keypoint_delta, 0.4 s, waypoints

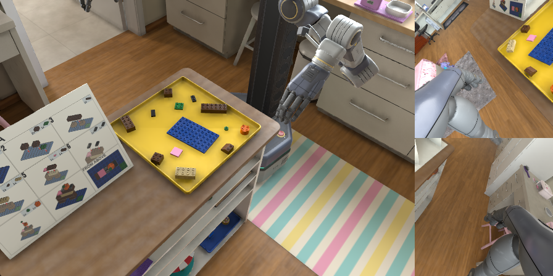R -369 644 1174, -1 100 -3, -78 -3 -63, 96, tips 15 -12 123, 21 106 124, 4 106 125, -13 107 122, -28 104 102. L 267 688 705, 0 100 0, 76 0 65, 96, tips 15 12 123, 21 -106 124, 4 -106 125, -13 -107 122, -28 -104 102. Base. Camera 916, 2 77 64, 100 -3 0

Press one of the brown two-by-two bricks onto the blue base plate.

R499500502501500500501500500 L499499502501500499501499499 B489589558
